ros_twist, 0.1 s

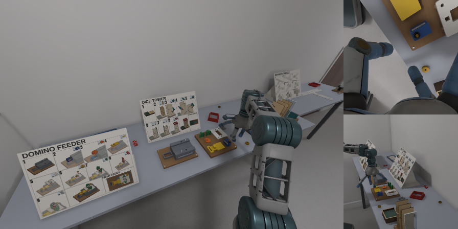R 660 -32 130, -4 -4 -100, 79 -61 -1, 44, tips 0 -31 158, 124 0 138, 0 33 158, -124 0 138. Base. Camera 24 188 689, 78 23 -58, 29 -96 0

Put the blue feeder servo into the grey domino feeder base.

twist: {linear: {x: 0.123, y: 0.098, z: -0.100}, angular: {x: -0.04, y: 0.02, z: -0.63}}
gripper: {position: 0.031}
thumb: {thumb_x: 0.000, thumb_y: 0.055, thumb_z: -0.020}
index: {index_x: -0.011, index_y: 0.000, index_z: 0.021}
middle: {middle_x: 0.000, middle_y: -0.078, middle_z: -0.030}
ring: {ring_x: 0.011, ring_y: 0.000, ring_z: 0.021}
cmd_vel: {linear: {x: 0.000, y: 0.000}, angular: {z: 0.00}}
